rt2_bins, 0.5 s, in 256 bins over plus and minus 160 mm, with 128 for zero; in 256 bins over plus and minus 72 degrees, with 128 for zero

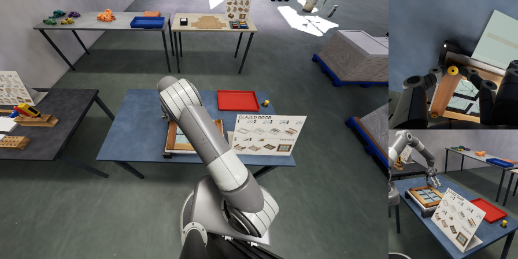R 555 441 921, 0 0 -100, 44 -90 -1, 26, tips 0 -26 176, 30 123 158, 0 23 178, -30 124 157. Base. Head 11 57. Camera 8 171 1680, 53 10 -84, 19 -98 0

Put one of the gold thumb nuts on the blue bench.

0 128 128 128 128 128 97 248 128 138 124 128 122 133 128 111 120 128 123 132 128 128 128 128 128
